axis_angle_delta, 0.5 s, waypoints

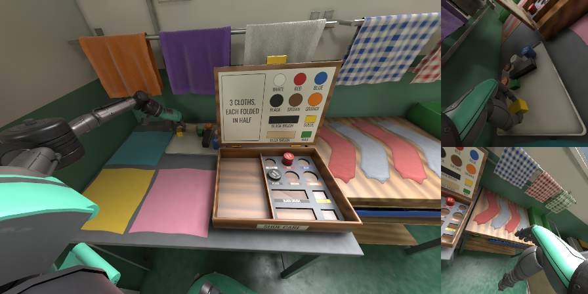R 404 -377 339, 0 0 -100, 100 0 0, 96, tips 15 -12 123, 21 106 124, 4 106 125, -13 107 122, -28 104 102. L 580 508 63, 18 8 -98, -61 79 -5, 13, tips 15 -27 124, 16 -65 125, 7 -45 63, -10 -41 56, -22 -42 51. Base. Head 26 35. Camera 139 38 490, 65 36 -68, 43 -90 -6

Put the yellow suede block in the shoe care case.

right position: 0.0 0.0 0.0
left position: -4.4 -4.5 3.1; rotation: -0.03 0.01 1.00 7.3; gripper: 0.0; thumb: 0.1 -1.2 -0.3; index: 0.1 1.2 -0.3; middle: 0.0 0.0 0.0; ring: 0.0 -0.2 -0.1; little: 0.0 0.0 0.0
base: 0.0 0.0 0.0
